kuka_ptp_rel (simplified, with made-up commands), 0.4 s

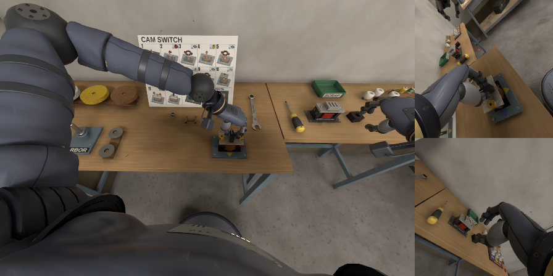R joints 101 94 -104 131 27 -41 50, 518 -381 1062, 54 -19 -82, 83 25 50, 30, tips 15 24 125, 24 69 125, 6 69 125, -10 40 66, -21 39 60. L joints 107 32 -119 115 94 -28 2, 440 4 953, 1 -1 -100, -23 97 -1, 9, tips 14 -35 124, 23 -59 125, 7 -59 125, -10 -43 56, -22 -41 51. Torso joints 693. Head 14 56. Camera 119 16 1392, 54 13 -83, 24 -97 0

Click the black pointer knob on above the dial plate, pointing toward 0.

R: GRIP(29.9)
L: PTP_REL {A1 -0.09, A2 -0.04, A3 -0.11, A4 0.04, A5 -0.27, A6 0.12, A7 0.19}
L: GRIP(13.8)
L: SET_thumb({thumb_x -7.3, thumb_y 49.3, thumb_z 29.2})
L: SET_index({index_x 3.6, index_y -26.8, index_z 12.3})
L: SET_middle({middle_x 3.3, middle_y -26.5, middle_z 14.3})
